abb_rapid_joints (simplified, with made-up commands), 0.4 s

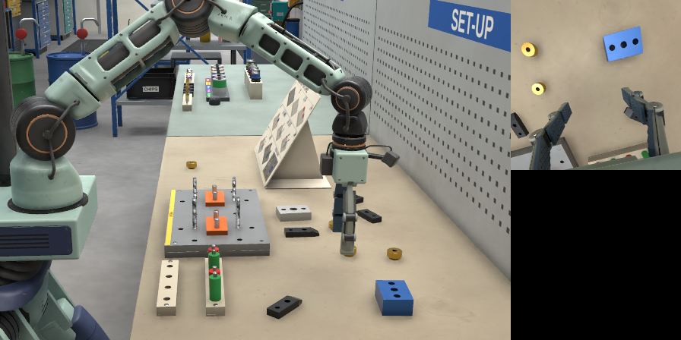R joints -20 49 -39 82 33 61 -23, 601 -46 107, -1 0 -100, -6 -100 0, 101. Torso joints 346. Base. Camera 312 -1302 630, 9 95 -29, 100 -9 1
MoveAbsJ [-19.7,49.3,-39.2,82.2,33.3,61.1,-22.8], v10, fine, tool0;
g_MoveTo 101.2;
Set_torso [346.0];
Set_base [0.0,0.0,0.0];

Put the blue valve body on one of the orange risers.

MoveAbsJ [-7.3,60.8,-36.9,60.9,34.3,68.1,-22.4], v300, fine, tool0;
Set_base [-0.1,0.2,0.0];
